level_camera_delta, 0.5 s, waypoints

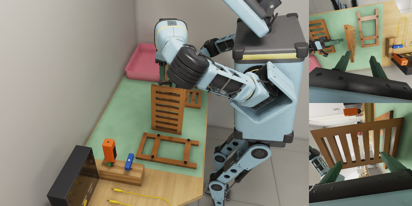R 93 829 1036, -18 10 -98, -8 99 11, 110. L 53 588 908, 0 100 -2, -55 -2 -84, 55. Base. Camera 992, 0 64 77, 100 0 0

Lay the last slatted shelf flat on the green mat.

R489493472487510493500 L514555541501465500500 B500500500
